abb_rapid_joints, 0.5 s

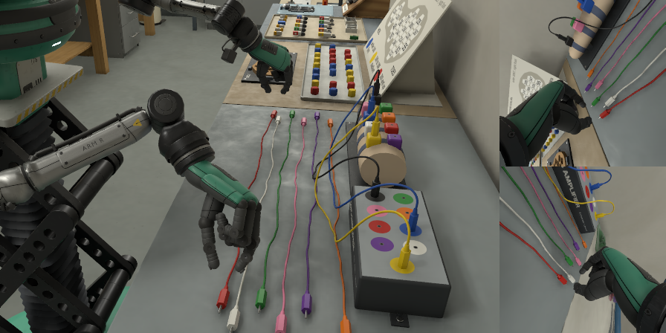R joints 9 32 -22 118 -12 -88 17, 458 -302 65, -1 -56 -83, 100 -2 0, 11, tips 15 29 125, 15 65 126, 6 44 75, -10 40 66, -21 39 59. L joints 17 61 -30 119 19 -74 35, 465 339 78, 2 39 -92, -100 4 -1, 12, tips 15 -28 125, 15 -65 126, 6 -44 74, -10 -40 66, -21 -39 60. Torso joints 310. Base. Camera 555 -814 508, -12 86 -49, 99 14 1
T_ROB_R: MoveAbsJ [8.9,32.2,-21.9,117.8,-11.8,-88.0,16.9], vmax, fine, tool0;
T_ROB_R: g_MoveTo 10.8;
T_ROB_R: Set_thumb [15.3,28.7,124.7];
T_ROB_R: Set_index [15.4,65.0,125.8];
T_ROB_R: Set_middle [6.5,43.8,74.6];
T_ROB_R: Set_ring [-9.8,40.3,65.9];
T_ROB_R: Set_little [-21.4,38.9,59.2];
T_ROB_L: MoveAbsJ [16.7,61.5,-30.0,119.3,18.9,-74.1,34.6], vmax, fine, tool0;
T_ROB_L: g_MoveTo 11.6;
T_ROB_L: Set_thumb [14.7,-27.9,124.9];
T_ROB_L: Set_index [15.2,-65.3,125.6];
T_ROB_L: Set_middle [6.2,-43.7,74.2];
T_ROB_L: Set_ring [-9.7,-39.9,65.9];
T_ROB_L: Set_little [-21.5,-39.3,59.6];
Set_torso [309.9];
Set_base [0.0,0.0,0.0];

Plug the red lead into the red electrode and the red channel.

T_ROB_R: MoveAbsJ [7.2,32.6,-23.1,117.8,-14.0,-87.2,17.9], vmax, fine, tool0;
T_ROB_R: g_MoveTo 10.9;
T_ROB_R: Set_thumb [15.3,29.1,124.7];
T_ROB_R: Set_index [15.3,64.9,125.7];
T_ROB_R: Set_middle [6.4,43.9,74.6];
T_ROB_R: Set_ring [-9.8,40.3,66.0];
T_ROB_R: Set_little [-21.1,38.9,59.3];
T_ROB_L: MoveAbsJ [16.0,61.9,-32.8,117.9,15.9,-71.7,35.8], vmax, fine, tool0;
T_ROB_L: g_MoveTo 11.3;
T_ROB_L: Set_thumb [14.6,-27.9,124.9];
T_ROB_L: Set_index [15.1,-65.7,125.6];
T_ROB_L: Set_middle [6.1,-43.7,73.7];
T_ROB_L: Set_ring [-9.7,-39.8,65.8];
T_ROB_L: Set_little [-21.5,-39.4,59.4];
Set_base [0.1,0.2,0.0];
